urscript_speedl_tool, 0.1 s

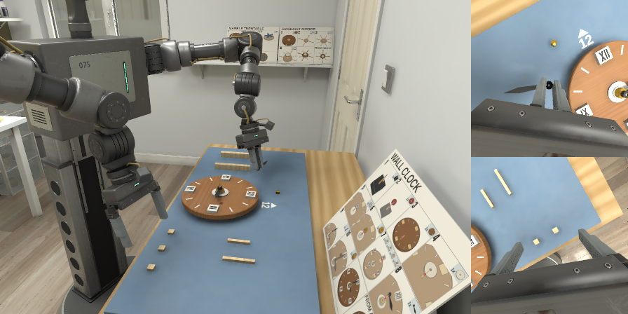R -206 446 609, 29 95 -15, -47 0 -88, 110. L 81 481 1022, 22 94 -27, -77 0 -64, 14. Camera 566, 0 40 92, 100 0 0

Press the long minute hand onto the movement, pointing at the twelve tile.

speedl(in_tool([0.000, 0.000, 0.000, 0.00, 0.00, 0.00]), a=5) # right
rq_move(0) # right
speedl(in_tool([0.018, 0.097, -0.009, -0.26, 0.00, 0.68]), a=5) # left
rq_move(255) # left
